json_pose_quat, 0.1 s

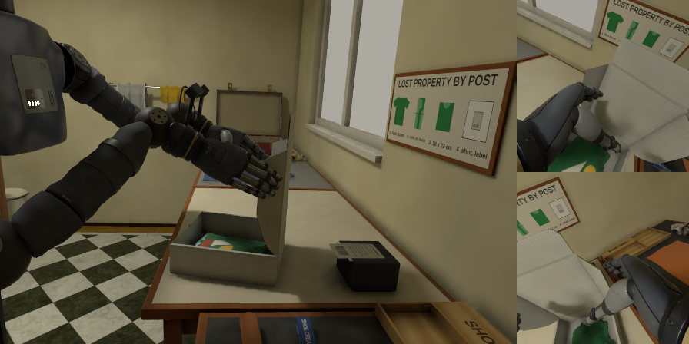R 584 -65 271, 53 62 -58, 76 -65 0, 96, tips 15 -12 123, 21 106 124, 4 106 125, -13 107 122, -28 102 103. L 579 107 272, 55 -61 -57, -74 -67 0, 96, tips 15 12 123, 21 -102 125, 3 -107 126, -12 -107 122, -28 -104 102. Base. Camera 556 -754 442, 5 97 -23, 100 -4 5
{"right": {"position": [0.584, -0.065, 0.271], "rotation": [0.193, -0.806, -0.373, -0.418], "gripper": 0.096, "thumb": [0.015, -0.012, 0.123], "index": [0.021, 0.106, 0.124], "middle": [0.004, 0.106, 0.125], "ring": [-0.013, 0.107, 0.122], "little": [-0.028, 0.102, 0.103]}, "left": {"position": [0.579, 0.107, 0.272], "rotation": [0.186, 0.812, -0.359, 0.422], "gripper": 0.096, "thumb": [0.015, 0.012, 0.123], "index": [0.021, -0.102, 0.125], "middle": [0.003, -0.107, 0.126], "ring": [-0.012, -0.107, 0.122], "little": [-0.028, -0.104, 0.102]}, "base": [0.000, 0.000, 0.000]}

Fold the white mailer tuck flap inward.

{"right": {"index": [0.021, 0.105, 0.124], "little": [-0.028, 0.104, 0.102]}, "left": {"position": [0.578, 0.107, 0.275], "rotation": [0.189, 0.810, -0.366, 0.416], "thumb": [0.015, 0.011, 0.123], "index": [0.021, -0.105, 0.124], "middle": [0.004, -0.106, 0.126], "ring": [-0.012, -0.106, 0.122], "little": [-0.028, -0.104, 0.103]}, "base": [0.000, 0.000, 0.001]}
